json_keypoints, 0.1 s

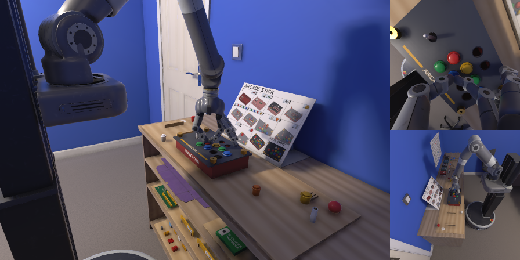R 494 7 107, 0 1 -100, 77 -63 0, 0, tips 0 -14 174, 30 105 171, 0 6 175, -30 105 171. Base. Camera -5 -688 477, 49 79 -36, 85 -53 1
{"arm": {"points": [494.4, 6.5, 227.4, 486.5, 13.5, 107.5, 502.0, 0.9, 107.4], "thumb": [0.0, -13.6, 174.2], "index": [30.3, 105.2, 171.4], "middle": [0.0, 6.3, 175.0], "ring": [-30.3, 105.4, 171.4]}, "base": [0.0, 0.0, 0.000]}

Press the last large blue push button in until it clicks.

{"arm": {"points": [506.0, 34.9, 255.3, 485.4, 54.7, 135.4, 528.1, 17.3, 135.3], "thumb": [0.0, -34.6, 176.2], "index": [30.3, 120.2, 160.4], "middle": [0.0, 32.3, 178.0], "ring": [-30.3, 124.4, 157.4]}}
